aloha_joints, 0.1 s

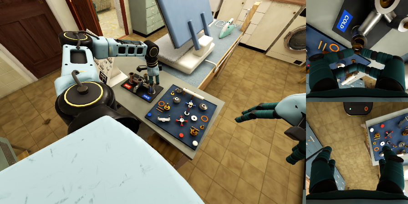R joints 107 21 -87 99 107 -96 -11, 411 -18 332, 0 0 -100, 0 100 0, 112, tips 19 -66 131, 19 66 131, -19 66 131, -19 -66 131. L joints 82 87 -100 92 93 -66 -121, 426 493 105, 9 -8 -99, 58 82 -1, 11, tips 19 14 109, 19 -14 109, -19 -6 107, -19 5 107. Torso joints 763. Base. Head 54 53. Camera 97 62 634, 35 48 -81, 81 -59 0
[1.429, 1.514, -1.745, 1.606, 1.624, -1.152, -2.119, 0.10, 0.019, 0.014, 0.109, 0.019, -0.014, 0.109, -0.019, -0.006, 0.107, -0.019, 0.005, 0.107, 1.870, 0.375, -1.520, 1.726, 1.871, -1.683, -0.196, 1.00, 0.019, -0.066, 0.131, 0.019, 0.066, 0.131, -0.019, 0.066, 0.131, -0.019, -0.066, 0.131, 0.763, 0.000, 0.000, 0.000, 0.942, 0.933]

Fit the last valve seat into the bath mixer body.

[1.423, 1.511, -1.745, 1.589, 1.624, -1.147, -2.131, 0.00, 0.019, 0.007, 0.106, 0.019, -0.003, 0.102, -0.019, 0.000, 0.102, -0.019, -0.001, 0.103, 1.870, 0.375, -1.520, 1.726, 1.871, -1.684, -0.196, 1.00, 0.019, -0.066, 0.131, 0.019, 0.066, 0.131, -0.019, 0.066, 0.131, -0.019, -0.066, 0.131, 0.763, 0.000, 0.000, 0.000, 0.941, 0.933]
